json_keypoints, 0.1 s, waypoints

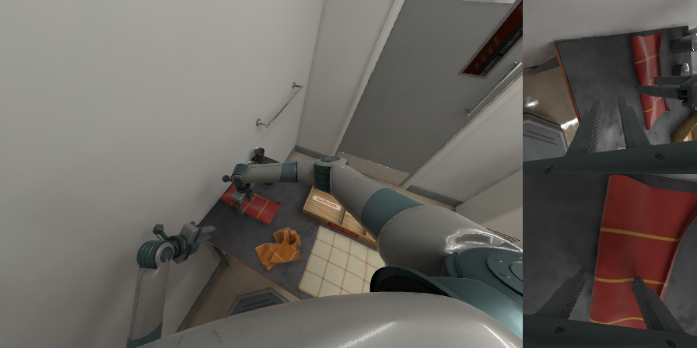R 585 -30 830, -1 0 -100, 76 -65 -1, 76. L 446 139 913, 47 -40 -79, 54 -58 61, 28. Base. Head -12 50. Camera 130 -15 1635, 62 -13 -77, -21 -98 0
{"right": {"points": [586.2, -29.9, 949.9, 548.8, 1.9, 830.3, 621.5, -61.0, 829.6]}, "left": {"points": [390.0, 187.5, 1007.9, 458.9, 125.3, 928.1, 433.0, 153.2, 898.6]}, "base": [0.0, 0.0, 0.000], "head": [-0.209, 0.877]}

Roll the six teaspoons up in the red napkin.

{"right": {"points": [586.1, -29.1, 935.0, 549.9, 1.9, 814.8, 622.6, -61.0, 815.1]}, "left": {"points": [389.5, 187.6, 1008.4, 458.4, 125.3, 928.6, 432.5, 153.3, 899.0]}, "base": [1.0, 0.1, 0.001]}
